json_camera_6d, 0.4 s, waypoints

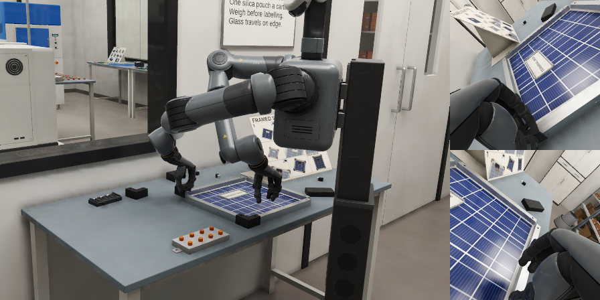R 138 162 1627, -4 97 25, 75 -13 64, 39, tips 17 19 124, 26 75 125, 6 74 125, -13 40 66. L -148 138 1758, -4 97 25, -69 15 -71, 18, tips 16 -27 124, 25 -61 125, 6 -62 124, -14 -42 56. Base. Camera 620, 4 -97 -24
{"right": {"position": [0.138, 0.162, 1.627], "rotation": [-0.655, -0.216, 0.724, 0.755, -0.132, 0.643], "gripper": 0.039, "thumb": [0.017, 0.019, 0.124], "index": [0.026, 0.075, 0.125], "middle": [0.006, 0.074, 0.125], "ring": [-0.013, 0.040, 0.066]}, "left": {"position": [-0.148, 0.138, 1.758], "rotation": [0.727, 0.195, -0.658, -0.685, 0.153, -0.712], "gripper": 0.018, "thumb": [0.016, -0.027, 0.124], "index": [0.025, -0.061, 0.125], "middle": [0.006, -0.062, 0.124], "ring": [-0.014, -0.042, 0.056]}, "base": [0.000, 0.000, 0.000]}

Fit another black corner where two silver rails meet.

{"right": {"position": [0.138, 0.162, 1.627], "rotation": [-0.655, -0.216, 0.724, 0.755, -0.132, 0.643], "gripper": 0.039, "thumb": [0.017, 0.019, 0.124], "index": [0.026, 0.075, 0.125], "middle": [0.006, 0.074, 0.125], "ring": [-0.013, 0.040, 0.067]}, "left": {"position": [-0.142, 0.142, 1.764], "rotation": [0.728, 0.197, -0.657, -0.685, 0.153, -0.712], "gripper": 0.003, "thumb": [0.019, -0.043, 0.119], "index": [0.024, -0.050, 0.121], "middle": [0.006, -0.055, 0.121], "ring": [-0.013, -0.042, 0.056]}, "base": [0.000, 0.000, 0.000]}
